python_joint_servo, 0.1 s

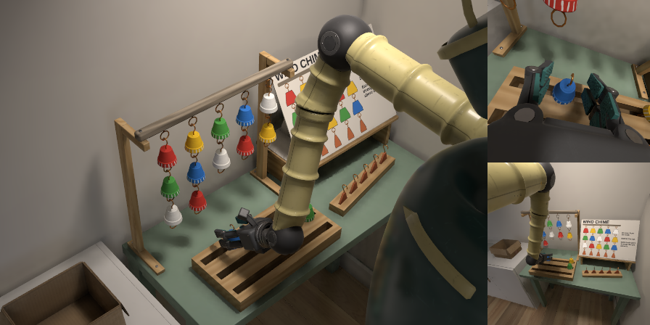R joints 101 -4 22 108 12 64 -23, 726 22 89, 81 13 -57, 15 -99 0, 63. Torso joints 825. Camera -308 685 1403, 63 -42 -66, -55 -83 1
arm.servo_j([1.755, -0.073, 0.376, 1.889, 0.214, 1.119, -0.393])
arm.gripper.move(0.063)
torso.move(0.825)

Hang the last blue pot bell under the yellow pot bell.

arm.servo_j([1.738, -0.075, 0.371, 1.863, 0.208, 1.107, -0.393])
